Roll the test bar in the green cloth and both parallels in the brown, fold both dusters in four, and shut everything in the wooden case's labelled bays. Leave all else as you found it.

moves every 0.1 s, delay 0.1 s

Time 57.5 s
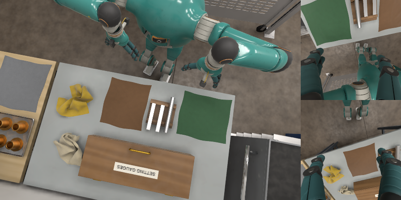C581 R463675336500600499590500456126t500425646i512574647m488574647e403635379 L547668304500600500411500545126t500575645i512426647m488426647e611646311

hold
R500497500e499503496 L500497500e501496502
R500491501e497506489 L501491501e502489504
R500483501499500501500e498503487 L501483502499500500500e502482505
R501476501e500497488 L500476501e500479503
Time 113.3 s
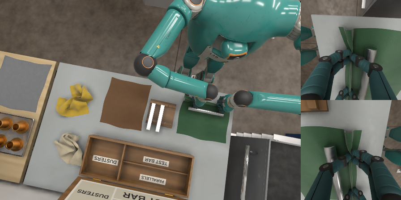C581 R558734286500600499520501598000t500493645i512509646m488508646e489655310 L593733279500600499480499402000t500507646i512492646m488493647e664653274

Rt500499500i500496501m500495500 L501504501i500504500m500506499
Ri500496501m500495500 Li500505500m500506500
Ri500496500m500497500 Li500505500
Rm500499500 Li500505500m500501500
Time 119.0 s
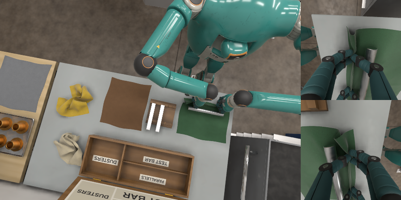C581 R558734286500600499519501598000t500493645i512504646m488504646e489655310 L593733280500600499480499402000t500508645i512497646m488498647e664653274

R499495497502500500500 L501496497502499499500
R499492496504500499500 L500493495503499499500
R498491494505500499500 L500492494504500499500
R497493494505500500500 L499493493505500498500
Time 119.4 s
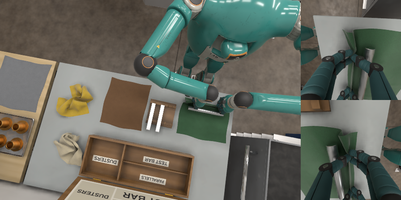C581 R558732285501600502519498598000t500493645i512504646m488504646e490654310 L593731279500600502481502402000t500508645i512497646m488498647e664652274

R498494493505500500500 L499494492506500498500
R498495492506500499500 L499495492506500498500
R498495491507500499500 L500495491507500498500
R498496491508500499500 L499496490507500499500
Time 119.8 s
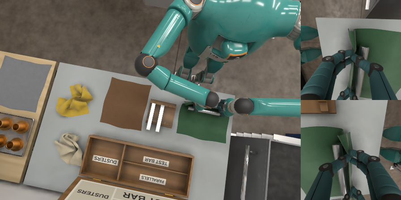C581 R557728282502600510519490598000t500493645i512504646m488504646e491653309 L592728276503599510480510402000t500508645i512497646m488498647e662652274

R497498490508500499500 L499498489508500498500
R497499490509500498500 L499499490508500498500
R497499490510500498500 L499499490509499498500
R498500490510500498500 L499500490510499498500
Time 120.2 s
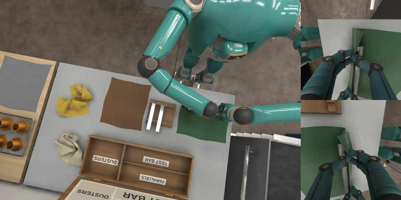C581 R556727278504598522519478596000t500493645i512504646m488504646e493655307 L591726272505598521481522404000t500508645i512497646m488498647e660653273

R498501490511500498500 L499501489511500498500
R497501490511500498500 L499501490511500497500
R497501491511500498500 L499502490511500497500
R498502491511500498500 L499502491511500498500
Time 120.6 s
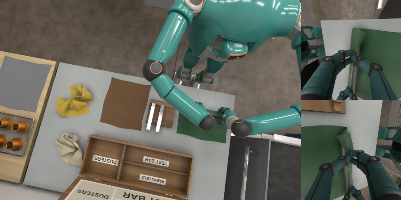C581 R556726274507593537518463591000t500493645i512504646m488504646e499658305 L591726268508593537482537409000t500508645i512497646m488498647e654656273

R498503491511500499500 L500503491511500498500
R498503492510500499500 L500503492510500497500
R498503493509500499500 L500503493509500497500
R498503494508500499500 L500503494507500498500
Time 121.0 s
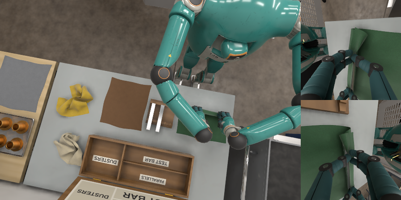C581 R555727271510586551517448584000t500493645i512504646m488504646e507663301 L590726265510585551483552416000t500508645i512497646m488498647e646661273

R498502496506500499500 L500503496506500498500
R499502498504500499500 L501502497504500499500
R499501499502500500500
R499501500 L501501500
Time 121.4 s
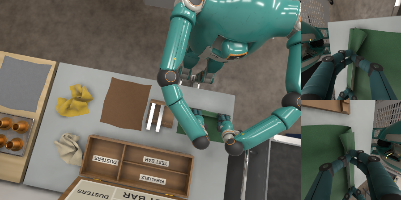C581 R555727269512580559516440579000t500493645i512504646m488504646e513665300 L590727263512580559484560422000t500508645i512497646m488498647e639664274

L501501501500500499500
hold
hold
hold
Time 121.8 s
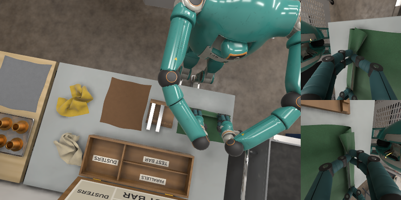C581 R555727269512580559516440578000t500493645i512504646m488504646e513666300 L590727263512580559484561422000t500508645i512497646m488498647e639664274

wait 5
R499501499 L500501498
R499502498t500519489i500487493m500487493 L499501497t500480489i500513493m500514492
R499502498t500499497i500506498m500505498 Lt500500496i500494498m500494498
R499502498t500480500i500523500m500523500 L500501498t500519500i500481500m500478500
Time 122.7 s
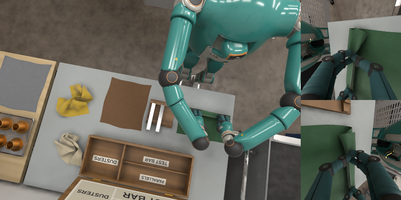C581 R554728269512580559516440578000t500493645i512504646m488504646e514666299 L589727262512580559484561422000t500508645i512497646m488497647e638664274

R500501498t500475501i500522501 L500501497t500525501i500474501m500472501
R500500497t500477502i500522502m500523502 L499501497t500523502i500476502m500476501
R500500497t500489501m500512501 L499501497t500511500i500487500m500487500
R500500497t500497500i500506500m500506500 L499500497499500500500t500503500i500495500m500496500
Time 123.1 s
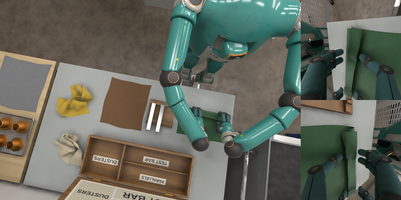C581 R554728267512580559516440578041t500469646i512527647m488528647e515666299 L589727261512580559485560422043t500531646i512472647m488471647e637665274

R499499495498500500500 L499499496498500500500m500499500
R499497494496500501500 L499497494496500501500
R499495493493500502500e494488500 L499495493493500501500
R498493493491500502500e490485501 L499493493491500501500
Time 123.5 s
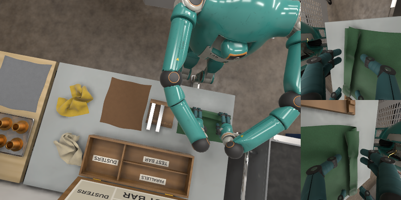C581 R554727265511582556517443581046t500468645i512531647m488531647e516665299 L589726259512582556484557419046t500532645i512469647m488469647e637664274

R498490494489500502500e484484503 L499490493489500502500
R499489495487500502500e480483505 L498489495487500503500
R500488497485500503500 L499488497486500503500
R500488499486500503500 L500488499486500503500
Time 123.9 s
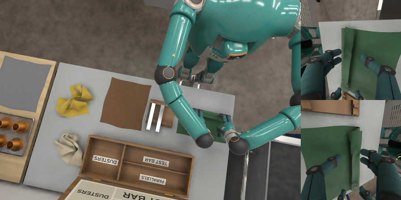C581 R553723262508591540518459589046t500468645i512531647m488531647e509658300 L588723256509591540483541411046t500532646i512469647m488469647e643658273

R500492500491500501500 L500492500491500502500
L500497500497500501500
R500501500500500500500
hold
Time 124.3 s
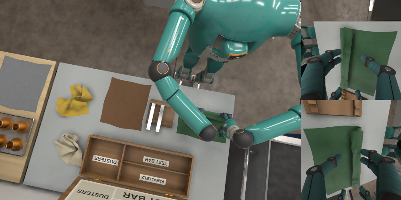C581 R553721262506595530519469593046t500468645i512531647m488531647e503654302 L588720256507595530482531407046t500532646i512469647m488469647e649653273

hold
R500500502497500500500t500504500i500496500m500496500 L500500503497500501500t500496500i500504500m500504500
R501500505494500501500i500497500m500497500 L501500505494500501500t500496499i500503499m500503499
R501500508491500502500t500512497i500491498m500491498 L501500507491500502500t500488497i500509498m500510498
